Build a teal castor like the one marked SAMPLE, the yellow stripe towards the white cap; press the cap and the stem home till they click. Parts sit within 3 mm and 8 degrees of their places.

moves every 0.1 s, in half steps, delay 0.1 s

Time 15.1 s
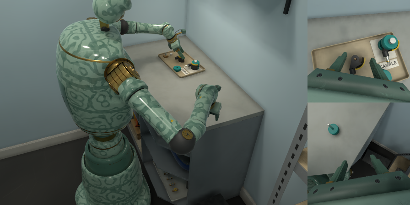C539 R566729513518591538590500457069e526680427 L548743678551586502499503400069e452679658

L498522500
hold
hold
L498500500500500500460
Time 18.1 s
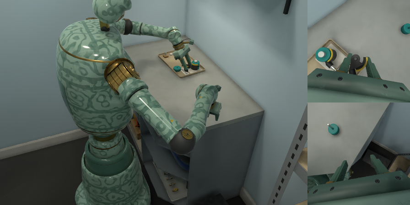C539 R566729513518591538590500457069e526680427 L553734621538588472436503423041e462677654

L509496373500544502500
L508498373500544502500
L508498375500542504500
L508500377500542504500
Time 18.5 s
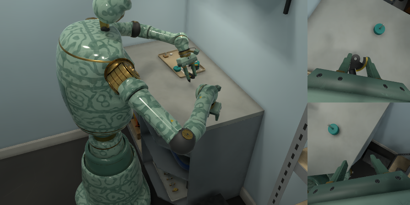C539 R566729513518591538590500457069e526680427 L555733593524589462414501449041e476677644

L506500384502542502500
L505500400500538502500
L504500418500530502500
L503500442500522502500
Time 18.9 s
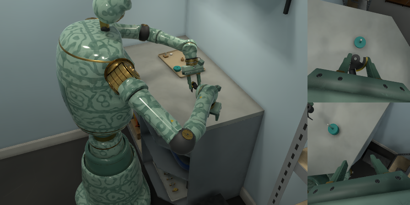C539 R566729513518591538590500457069e526680427 L556734571511590457403500475041e489676631

L502500462500514500500
L499498482
L500498496
L500498500500500500500
